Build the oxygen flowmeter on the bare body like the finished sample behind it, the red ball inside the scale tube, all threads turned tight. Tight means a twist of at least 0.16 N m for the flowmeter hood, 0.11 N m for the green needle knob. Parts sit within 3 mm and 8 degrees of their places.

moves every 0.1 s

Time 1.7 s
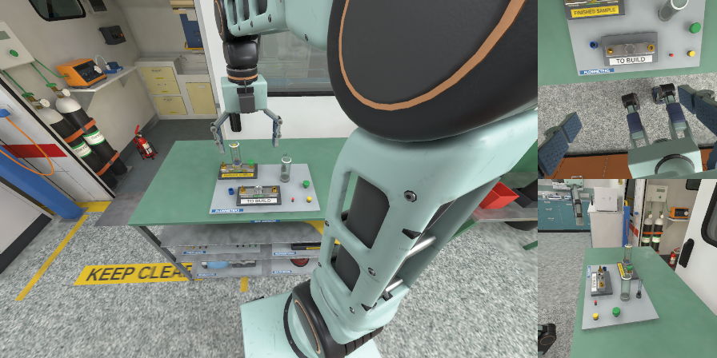C545 R487574357500600500598500521138e521499277

R500500500500500500460
R504505503500497500460
R512512507500493500460
R521520513500491500460
R529527517500490500460
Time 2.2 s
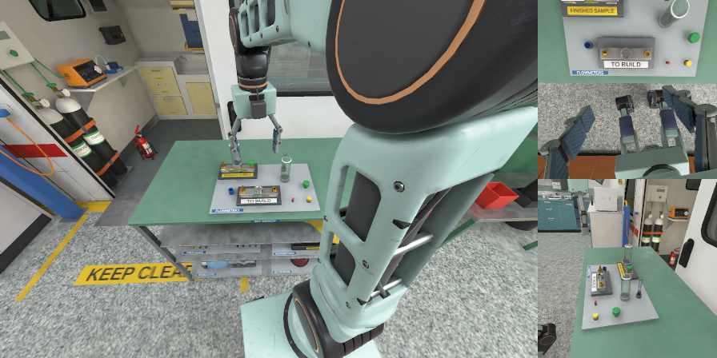C545 R493580361500600500595500531098e521500278

R533532519500490500460
R534533520500490500460
R534533521500490500472
R533533520501490500500
R535534521501490499500
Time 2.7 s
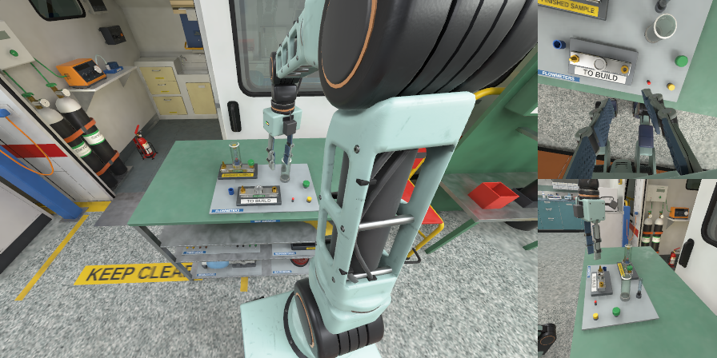C545 R510597371499600500588501547048e522502288

R534533520501490499500
R533533520500490500500
R533533519500490500500
R533534520501490500500
R532534520501490500500
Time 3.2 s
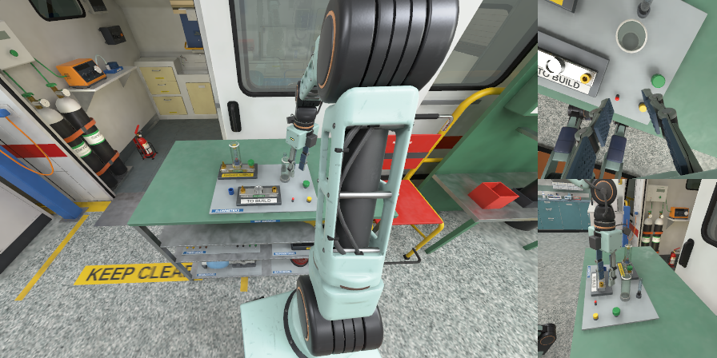C545 R530617383499600499576501565048e525507303

R530533519501490500500
R527530516501490499500
R521525513501490499500
R516521510501490500500
R511514507501493500500
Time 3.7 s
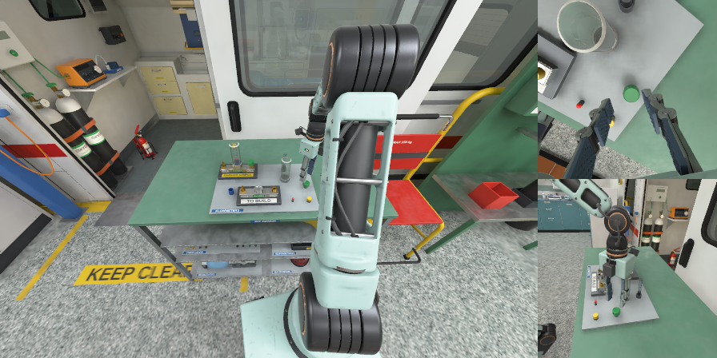C545 R542630390500600500564501577048e530515316

R506508503
R502504501500499499500
hold
R499500500500500500500
hold
hold
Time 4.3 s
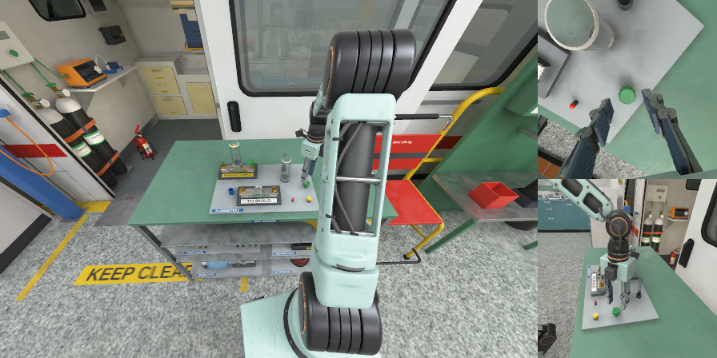C545 R543633391500600500561500579048e531516318

R500504499
R501509498
R501516499
R500521500
R499521500
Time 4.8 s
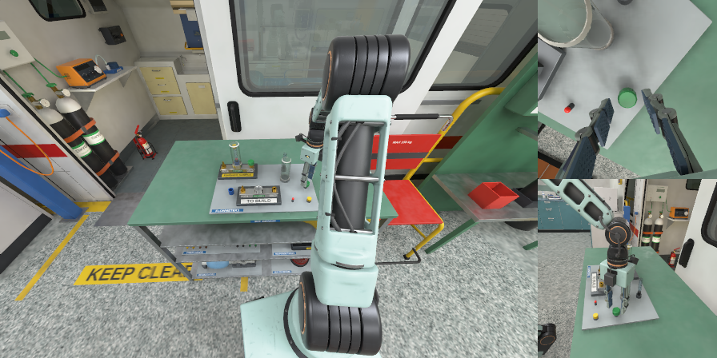C545 R543639390500600500562500579048e531518321

R500517500
R500512499
R500507500
R500503500
hold
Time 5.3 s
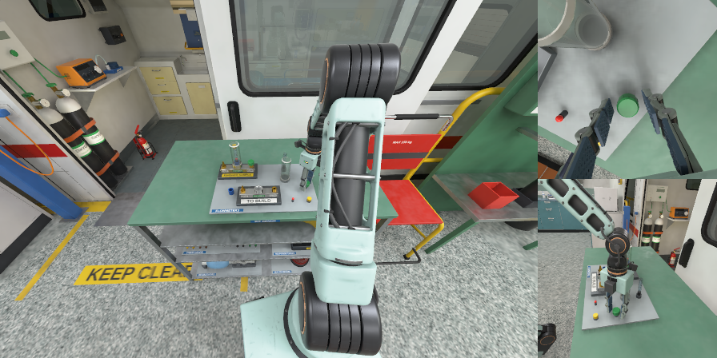C545 R543645390500600500562500579048e532520323

hold
R500500500500500500476
hold
hold
hold
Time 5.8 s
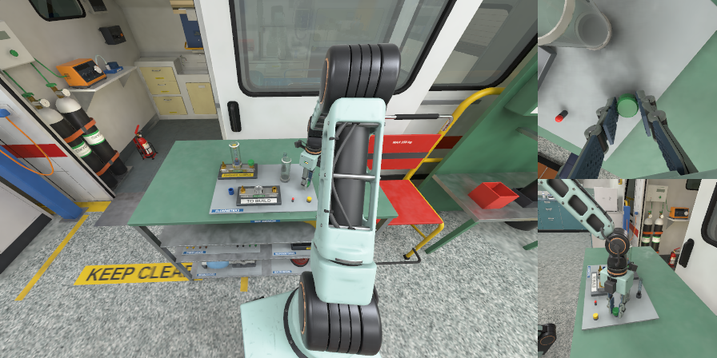C545 R543645390500600500562500579030e532520323

hold
R500496500
R500489500
R500481500
R500476500
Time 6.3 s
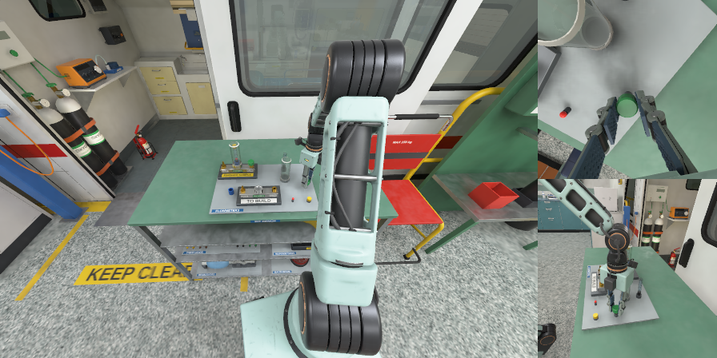C545 R543642390500600500562500579028e531518321

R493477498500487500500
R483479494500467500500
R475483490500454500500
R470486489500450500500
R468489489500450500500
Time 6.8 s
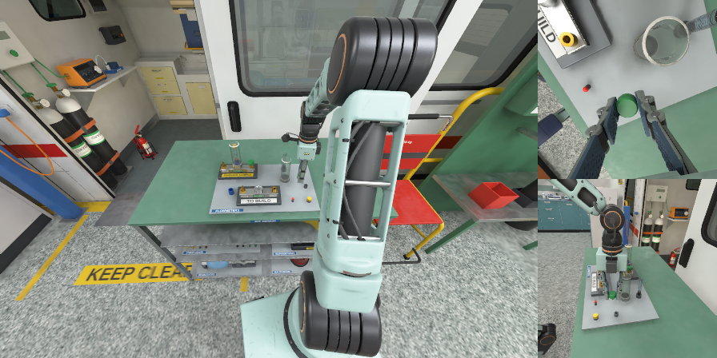C545 R533630387500600500505500600028e531512313

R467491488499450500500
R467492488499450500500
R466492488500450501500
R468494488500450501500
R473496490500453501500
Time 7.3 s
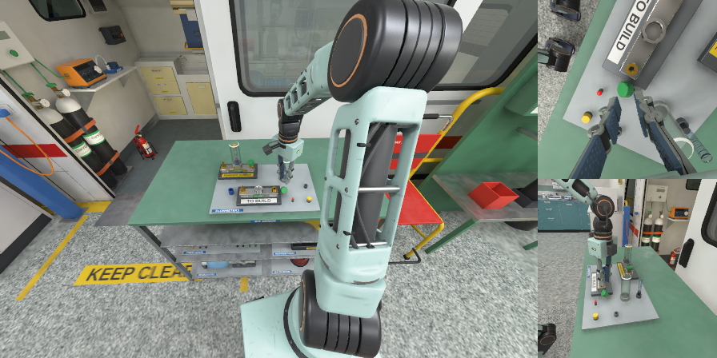C545 R515626380500600500422500562024e531509307

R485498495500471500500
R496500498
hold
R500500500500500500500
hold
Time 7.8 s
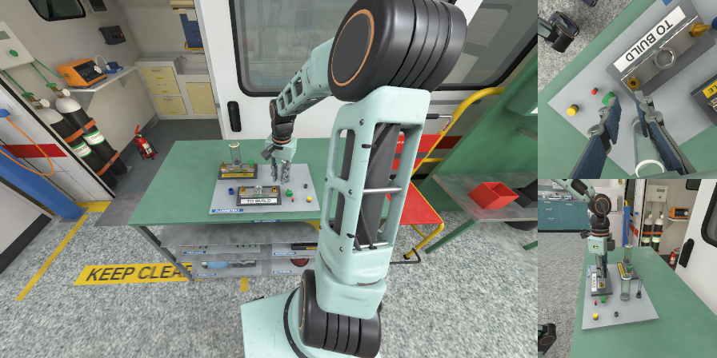C545 R512625379501600501408500540024e531509307

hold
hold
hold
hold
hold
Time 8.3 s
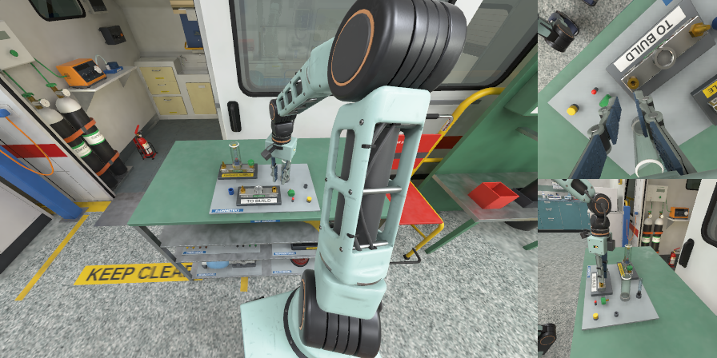C545 R512625379501600501408500540024e531509307

hold
R502501499500500500524
R504502498500501500500
R505504496502506500500
R506505495504513501500
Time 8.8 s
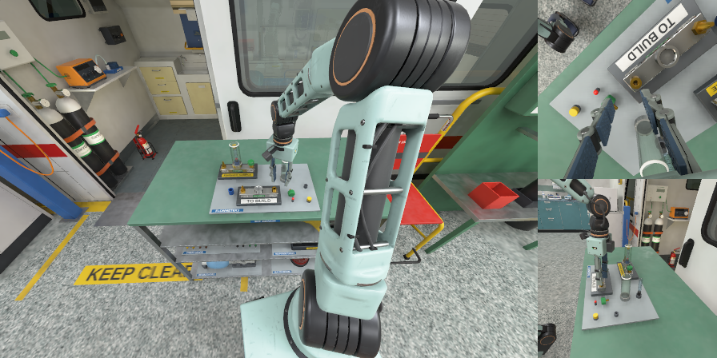C545 R513626378501600502410500544048e531508306

R507505494506522502500
R508504495507529503500
R507504495508531505500
R507505495509533506500
R508505495508533507500
